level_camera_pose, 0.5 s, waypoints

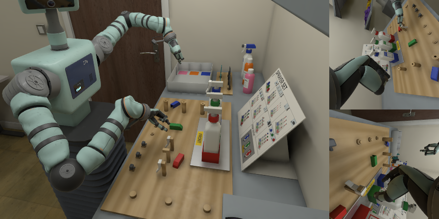R -20 526 731, 69 70 -18, 24 0 97, 20, tips 13 16 105, 13 63 106, 6 36 62. L 60 376 1079, 32 94 12, -36 0 93, 0, tips 18 -37 67, 14 -40 105, 5 -37 62. Base. Camera 647, -3 52 85, 100 5 0
R495631433569570482524500597020t500500500i500500500m500500500 L515594520532594512464500593000t500500500i500500500m500500500 B500500500

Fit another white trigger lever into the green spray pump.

R489637428569570482525501597021
